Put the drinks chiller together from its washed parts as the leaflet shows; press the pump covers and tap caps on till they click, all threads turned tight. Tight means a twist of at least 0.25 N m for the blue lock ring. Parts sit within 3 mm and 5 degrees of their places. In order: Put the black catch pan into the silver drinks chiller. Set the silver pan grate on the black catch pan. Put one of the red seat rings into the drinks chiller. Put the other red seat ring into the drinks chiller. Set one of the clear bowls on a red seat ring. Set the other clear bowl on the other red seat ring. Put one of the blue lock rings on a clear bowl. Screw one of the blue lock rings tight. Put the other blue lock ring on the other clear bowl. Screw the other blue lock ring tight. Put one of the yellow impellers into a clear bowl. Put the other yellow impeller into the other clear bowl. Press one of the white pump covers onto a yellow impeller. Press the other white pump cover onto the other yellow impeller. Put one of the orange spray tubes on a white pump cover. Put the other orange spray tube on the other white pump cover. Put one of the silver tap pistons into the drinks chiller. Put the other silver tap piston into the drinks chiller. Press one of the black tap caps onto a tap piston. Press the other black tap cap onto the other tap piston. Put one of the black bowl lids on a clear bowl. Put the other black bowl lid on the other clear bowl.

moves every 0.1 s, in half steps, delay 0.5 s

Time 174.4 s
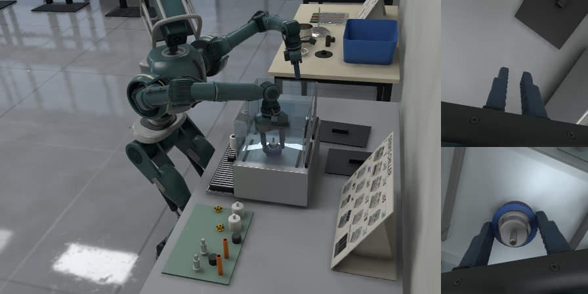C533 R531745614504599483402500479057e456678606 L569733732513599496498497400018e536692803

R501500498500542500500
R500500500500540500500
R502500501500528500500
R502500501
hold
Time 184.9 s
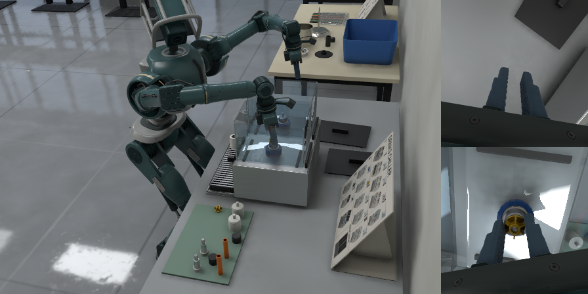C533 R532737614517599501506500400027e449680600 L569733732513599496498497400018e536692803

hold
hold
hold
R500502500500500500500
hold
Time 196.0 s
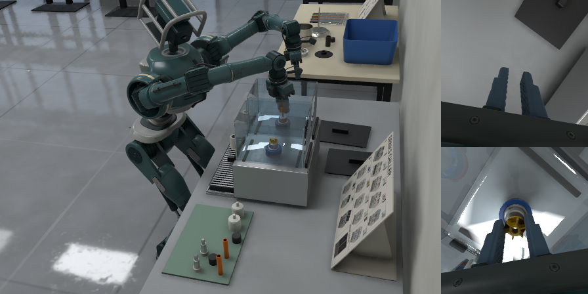C533 R545731660515598509555500416027e470676620 L569733732513599496498497400018e536692803

R500510500
R499510502
R498510499
R498510499
R498512499
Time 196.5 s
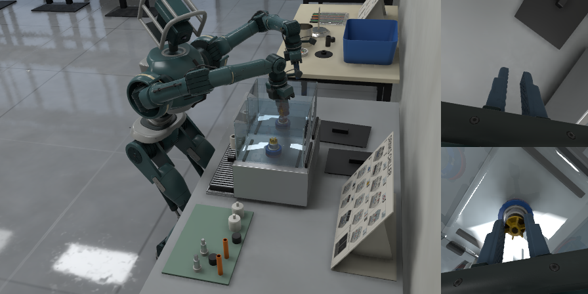C533 R545734660515598510555500416027e470677620 L569733732513599496498497400018e536692803

R500512500
R498514499
R498520499
R500500500
R500500500
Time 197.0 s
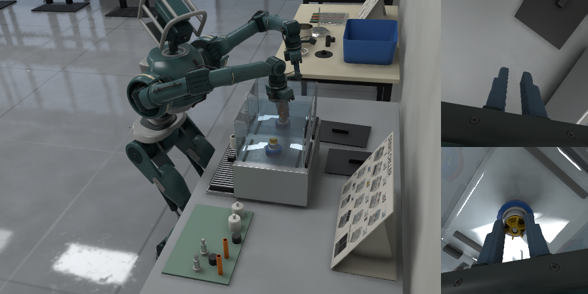C533 R545737660515598510555500416027e470677620 L569733732513599496498497400018e536692803

hold
hold
hold
hold
R500500500500500500511
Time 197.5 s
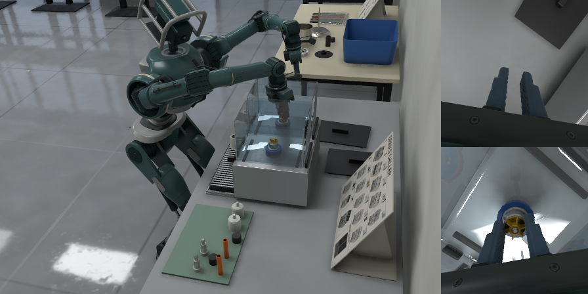C533 R545737660515598510555500416027e470678620 L569733733513599496498496400018e536692803

hold
hold
hold
hold
hold
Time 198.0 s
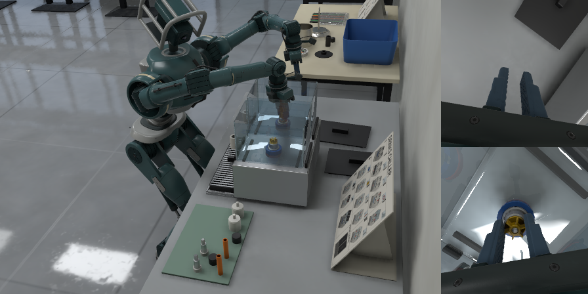C533 R545737660515598510555500416027e470678620 L569733732513599496498497400018e536692803

R498474499
R498444496
R491410485
R484392472500502500503
R477386459
R470396448
R461422436
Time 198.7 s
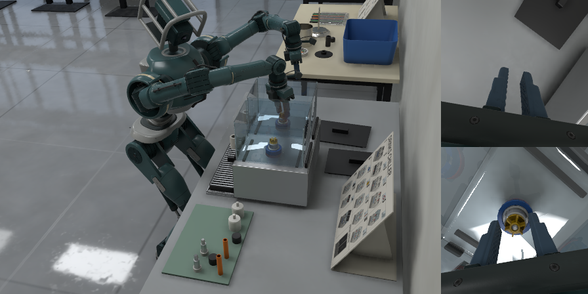C533 R545733659515598510555500416038e470677620 L569733732513599496498497400018e536692803

R455450421499500502503e451484466
R445476405e441494453
R438492395e432506444
R434500386e429516441
R434500386502500501505e430518447
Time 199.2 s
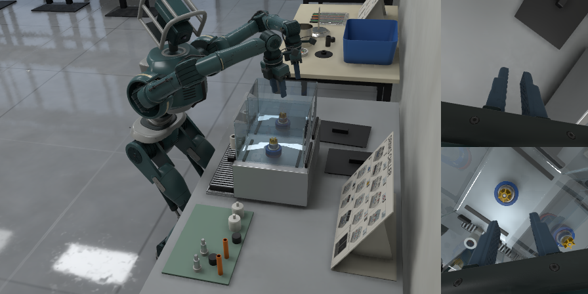C533 R539707650515598510554500416041e463668619 L569733733513599496498496400018e536692803

R433500388e432520454
R433502388e434522461
R435504389499500502500e441522468
R440506396499500502503
R452522416
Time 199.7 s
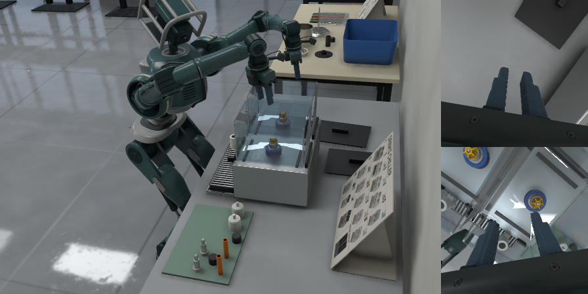C533 R524702623515598509554500416048e446668606 L569733732513599496498496400018e536692803

R463546437
R474580456
R479606465
R482620471e466546478
R483624473
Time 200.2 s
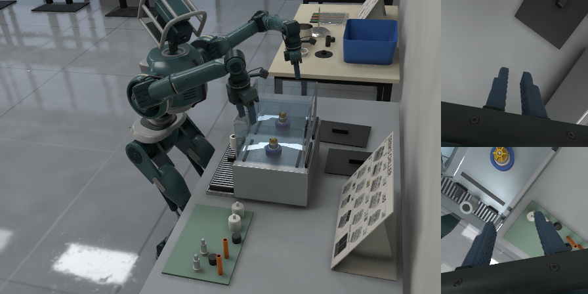C533 R507703595515598510555500416052e430674596 L569733732513599496498496400018e536692803

R483626473
R484626472500498500503
R484624475
R485618478e491536493
R490598484
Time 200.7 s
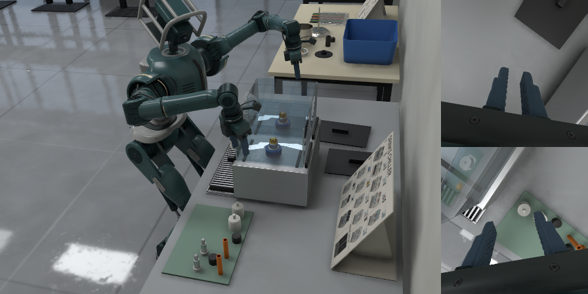C533 R501728584515598509554500416052e420685590 L569733732513599496498496400018e536692803

R495572491
R498538496
R498512499
hold
hold
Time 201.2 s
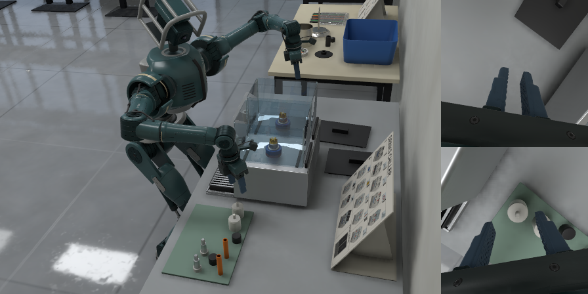C533 R497760577514599510555500416055e416697586 L569733732513599496498497400018e536692803

hold
hold
R499518502
R499540502
R499558502
R500558500
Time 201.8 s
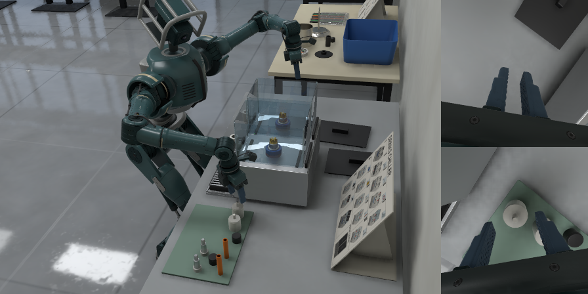C533 R497767576515598509555500416055e416700586 L569733732513599496498497400018e536692803

R499550502
R500534500
R500518500
hold
hold
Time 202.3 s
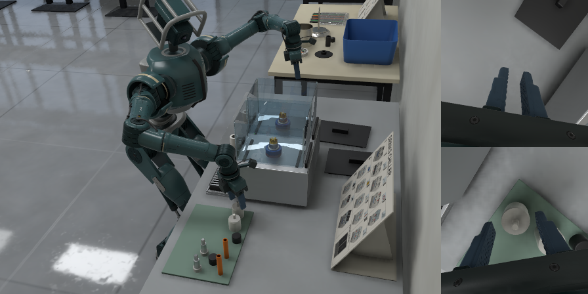C533 R497776576514599510555500416055e417703585 L569733732513599496498497400018e536692803

R500500500500500500460
R500500500500500500460
R500500500500500500460
R500500500500500500460
R500500500500500500490
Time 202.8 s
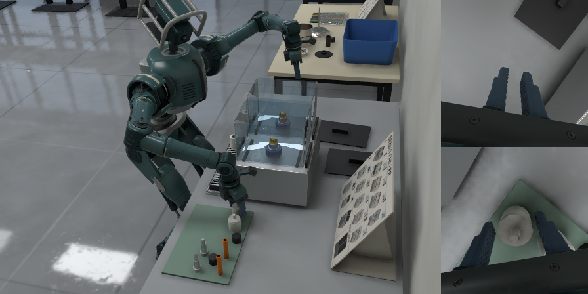C533 R497782576514598509555500416055e418705585 L569733732513599496498497400018e536692803

R500500500500500500490
R500500500500500500490
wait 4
R499474502
R498446506
R493412515e478468503
R489394527500502500500e471460505
R484382536
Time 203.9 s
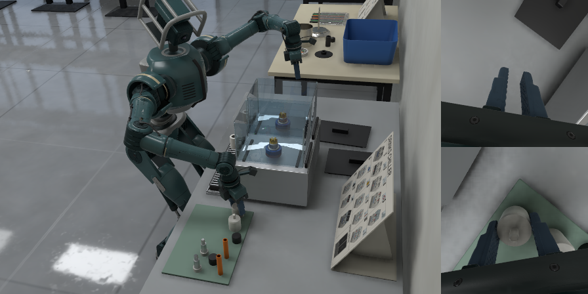C533 R497782576515598509555500416041e418705585 L569733732513599496498497400018e536692803

R482382542
R481384543502502501500
R480388548
R476400565502502501500e480468509
R472414583500502500500
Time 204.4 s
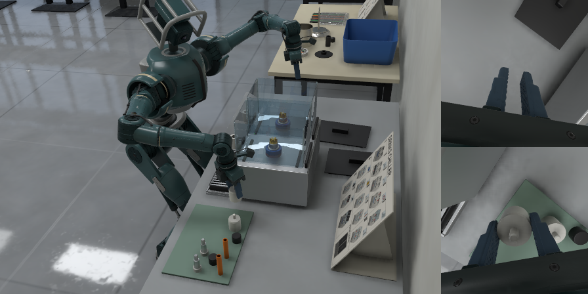C533 R495762580515598509554499416041e413699586 L569733732513599496498497400018e536692803

R474426597500504500500
R478432605502504501500
R485434608502504501500
R496434612502504501500
R510434610503506500500e539438521
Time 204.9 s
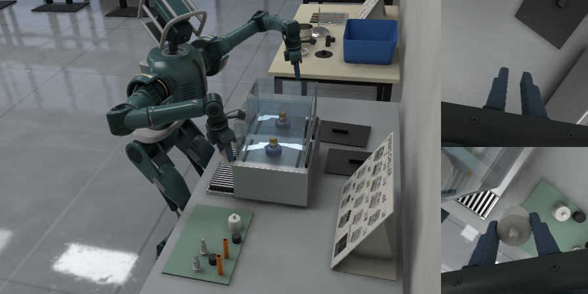C533 R489734595515598509553499415041e407692588 L569733732513599496498497400018e536692803

R523434606503506500500e553428530
R541434599501506498500e567426538
R558436594500506500500e581430546
R575440583e589436555
R589448571503504500500e594446559
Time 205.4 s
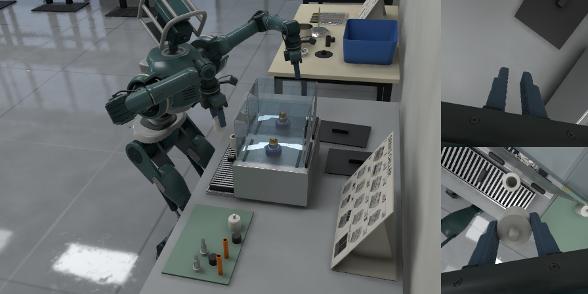C533 R484716622515599508550499413041e408683590 L569733732513599496498497400018e536692803

R604466559501506498500
R612488548501506498500
R611510537500504497500
R603530525500504497500
R590556515
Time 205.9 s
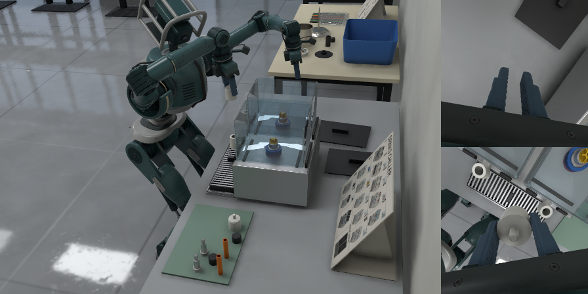C533 R498699647515599507545500411041e426664601 L569733733513599496498497400018e536692803

R581580508500502500500
R576594504500502500500e559540519
R574596503e555540521
R558582500500502497500
R540562498
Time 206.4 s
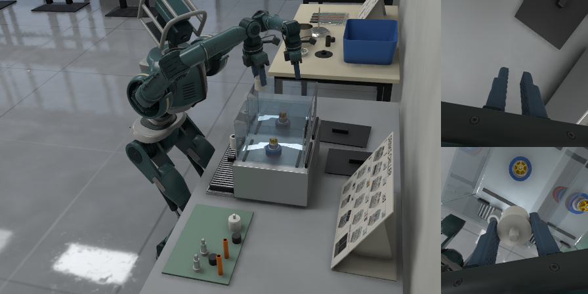C533 R526700658515599507541500409041e451660616 L569733732513599496498497400018e536692803

R520534498
hold
hold
hold
hold
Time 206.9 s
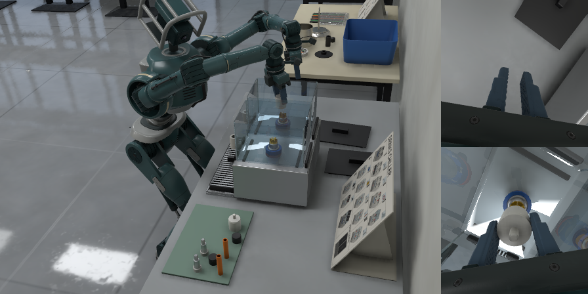C533 R544722659515599507539500408041e467669622 L569733732513599496498497400018e536692803

R498504499
R496508499
R496510499
R497512500
R500512500
R500512500
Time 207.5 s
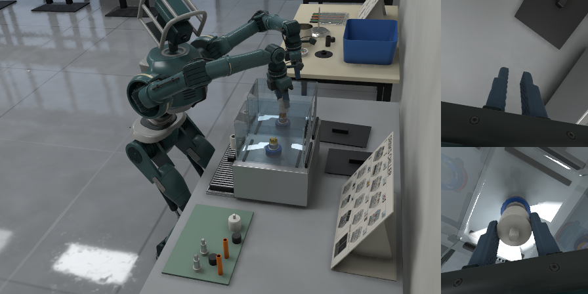C533 R545725659516598507539500408041e469672623 L569733732513599496498497400018e536692803

R500510500
R500510500
R500512500
R500512500
R500512500
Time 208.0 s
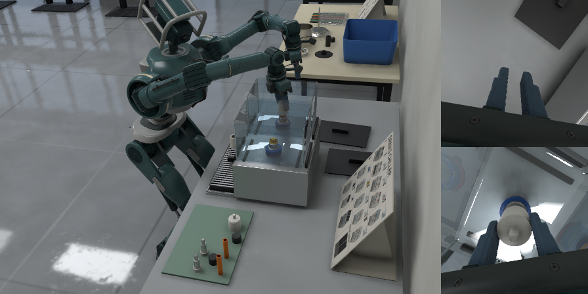C533 R545728659516598507539500408041e468672622 L569733732513599496498497400018e536692803

R500510500
R500512500
R500512500
R500512500
R500510500
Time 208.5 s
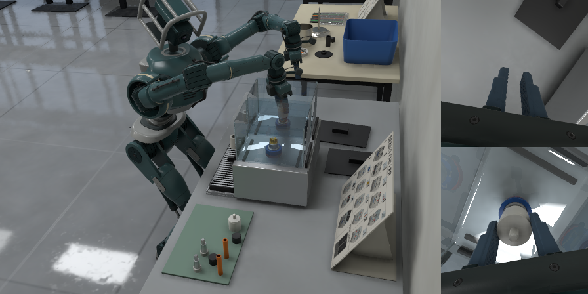C533 R545731659516598507539500408041e469674621 L569733732513599496498497400018e536692803

R500510500
R500512500
R498512499
R498510499
R500512500
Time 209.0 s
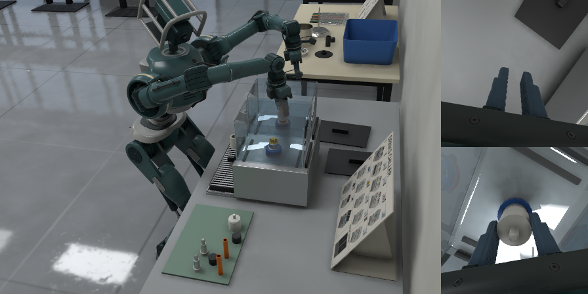C533 R545734659516598507539500408041e469675620 L569733732513599496498497400018e536692803

R500516500
R500500500500500500500
hold
hold
hold
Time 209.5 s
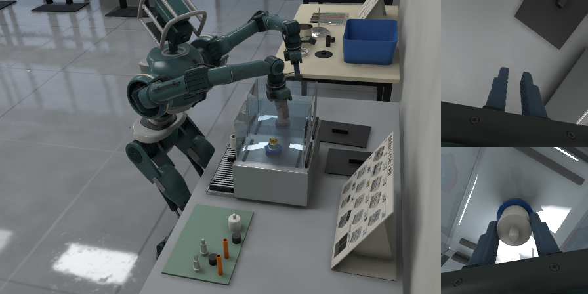C533 R545736659516598507539500408041e469676620 L569733733513599496498496400018e536692803

hold
hold
R500502500499500502500
R500506500
R498510499
R498516499
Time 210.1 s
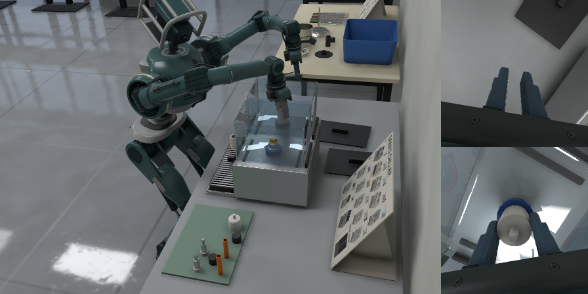C533 R545736659517598507539500408041e469676620 L569733732513599496498497400018e536692803

R498520499
R500524500
R500530500
R498532499
R498538499
R501502498499500502500
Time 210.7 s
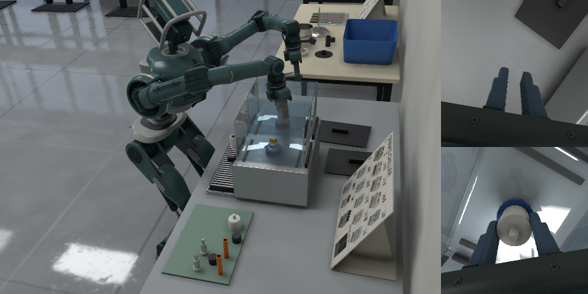C533 R545736659517598507539500408041e469676620 L569733733513599496498496400018e536692803

hold
hold
hold
hold
hold
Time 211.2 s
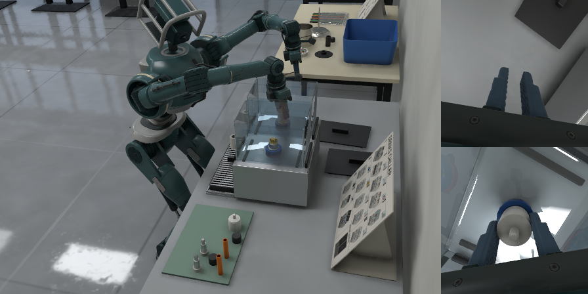C533 R545736659518598507539500408041e469676620 L569733733513599496498496400018e536692803

R498498499499500502500
R498496499
hold
hold
R498494499499500502512
hold
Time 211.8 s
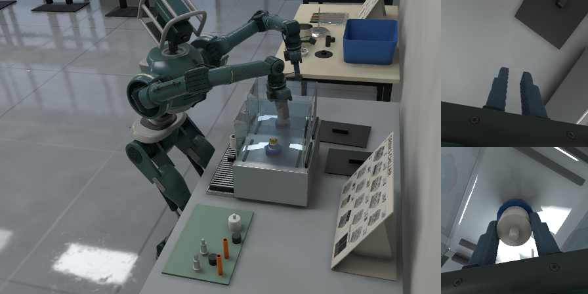C533 R545736659517598507539500408041e470676620 L569733733513599496498496400018e536692803

hold
hold
R500502500500500500500
hold
hold
R500474500
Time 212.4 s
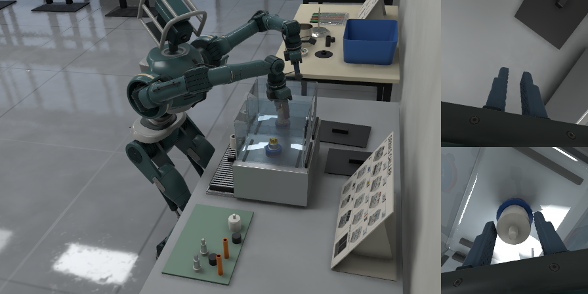C533 R545735659516598507539500408053e469676620 L569733732513599496498497400018e536692803

R500442500
R497406495
R492388484
R480386461500502500500
R467402438500504500500
R456432417500506500500
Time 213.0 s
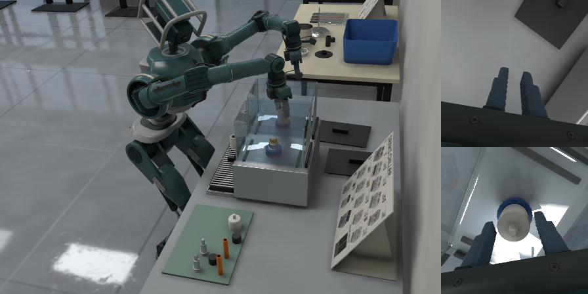C533 R545732659516598507539500408053e469675620 L569733732513599496498497400018e536692803

R449462403500506500500e441488453
R443486391500506503500e434498445
R438494385500506503500
R438500382500506500500
R438502382500506500500
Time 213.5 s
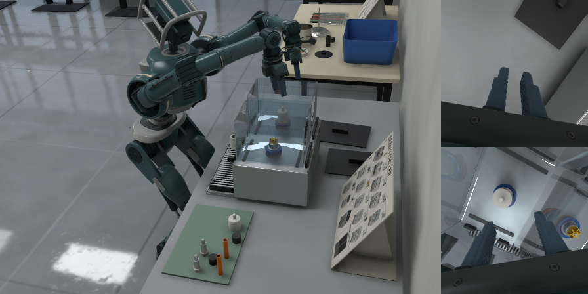C533 R539705649517598507538500407053e463667620 L569733733513599496498496400018e536692803

R438500382499506502500
R438500382499506502500e439518467
R440504386500506500500e446518472
R444510394500506500500e452520474
R453532411
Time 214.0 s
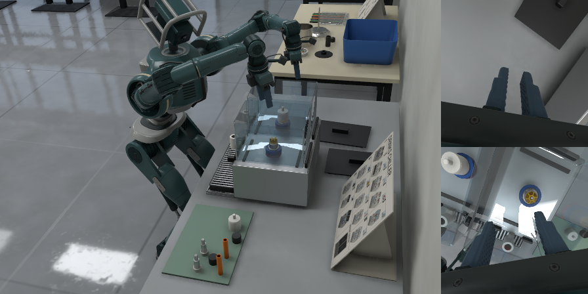C533 R524702620517598506533500406053e445667606 L569733732513599496498496400018e536692803

R464558430499504502500
R469590442
R471608446
R471618446500502500500
R471618446500504500500e469550481
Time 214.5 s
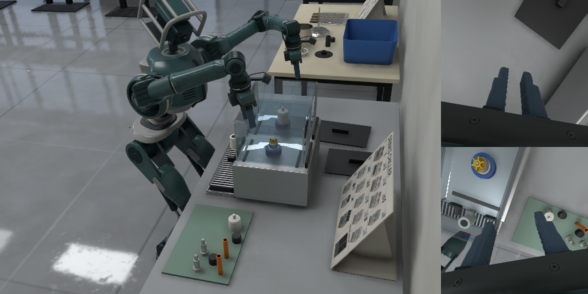C533 R509703590517598505528500404053e430673596 L569733732513599496498496400018e536692803

R471620446e473544486
R471620446500502500500e479542488
R471618449500502500500
R475614454
R482598468500502500500
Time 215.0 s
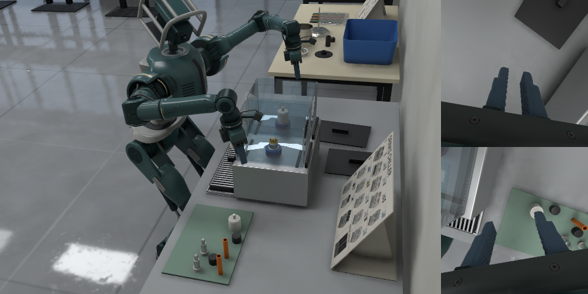C533 R501729575517598505525500403053e420685589 L569733732513599496498496400018e536692803

R491572483
R497536495
R498512499
hold
hold
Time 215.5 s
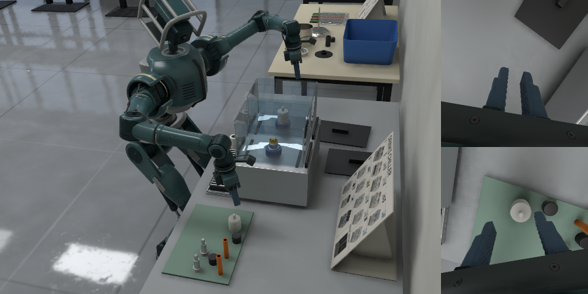C533 R494760561516599505523501403053e415697586 L569733732513599496498496400018e536692803

R502518501
R502538501
R500556503
R500558500
R500550500
R500536500
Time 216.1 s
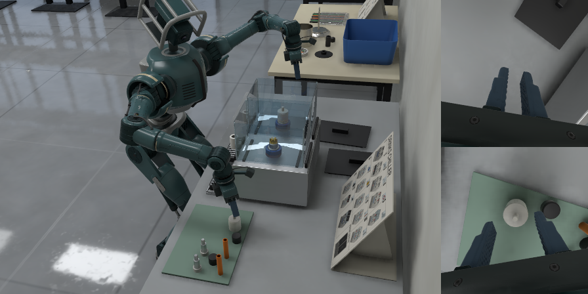C533 R493767560517598504523500403053e415700586 L569733732513599496498497400018e536692803

R499518502
hold
R500500500
R500500500500500500460
R500500500500500500460
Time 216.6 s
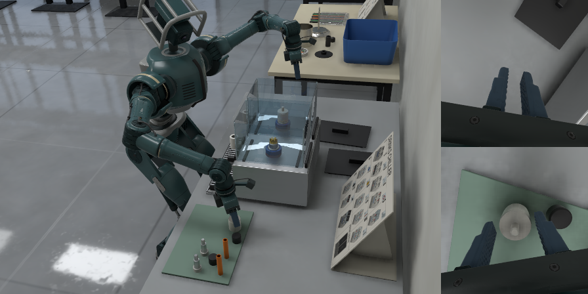C533 R493780560517599504523501403053e417705585 L569733732513599496498497400018e536692803

R500500500500500500460
R500500500500500500460
R500500500500500500490
R500500500500500500490
R500500500500500500490
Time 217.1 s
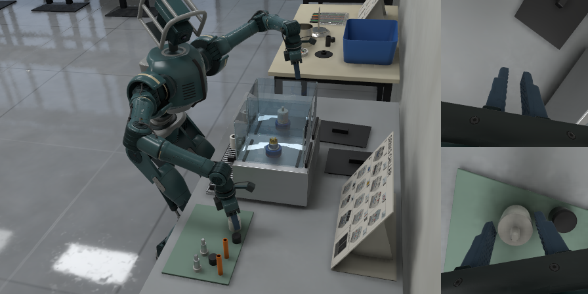C533 R493782560517598504523500403050e417706585 L569733732513599496498497400018e536692803

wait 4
R502474501e499482502
R506444505
R515410517
R519392528
R525380536
R530378539500500500500
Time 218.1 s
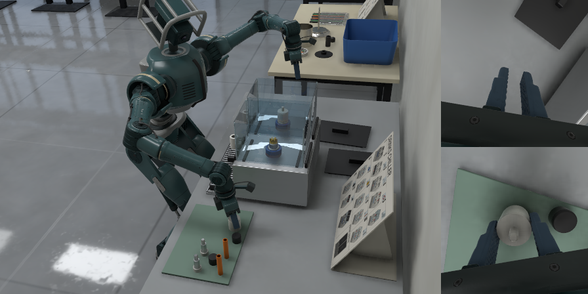C533 R493782560517599504523501403041e417706585 L569733732513599496498497400018e536692803

R530380542
R530380542e524446514
R530380542
R532380541
R530382539
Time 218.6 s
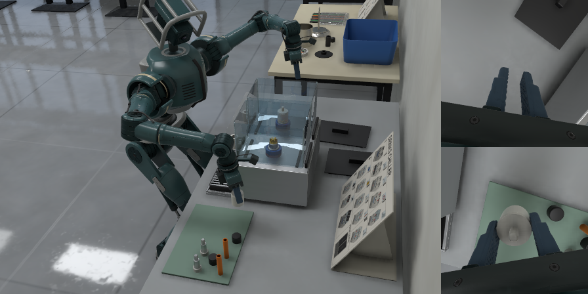C533 R498756567517598504523500403041e416697586 L569733732513599496498497400018e536692803

R532380541500502500500
R530384542
R532394543
R536424551e545456536
R542452559
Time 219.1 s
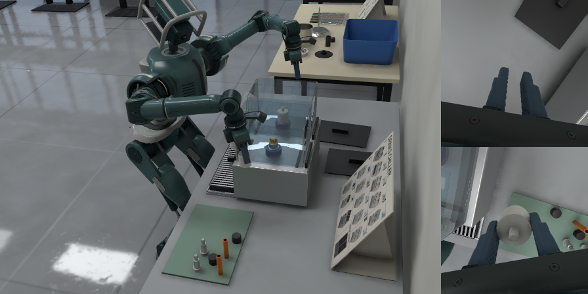C533 R506724578517598504523500403041e423684590 L569733732513599496498497400018e536692803

R551484571
R556510578
R552544572
R542568556
R534594547
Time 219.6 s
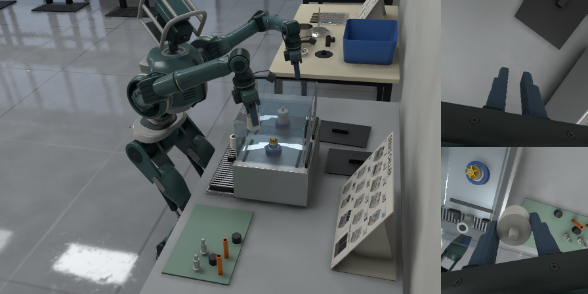C533 R514698590517599504522500403041e434672598 L569733732513599496498497400018e536692803

R529604544e515526491
R524592534e513524493
R517566524e511518496
R508536512
R502512504
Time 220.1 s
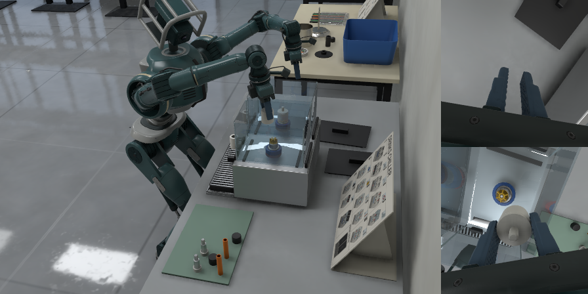C533 R526705607516599504522500403041e444671603 L569733733513599496498497400018e536692803

hold
hold
R500500500500498500500
R500504500
R498508499
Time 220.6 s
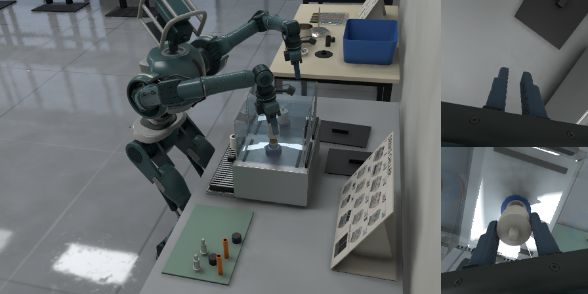C533 R532725615517599504522500402041e448676601 L569733732513599496498497400018e536692803

R498510499
R500510500
R501510498
R501510498
R500510500
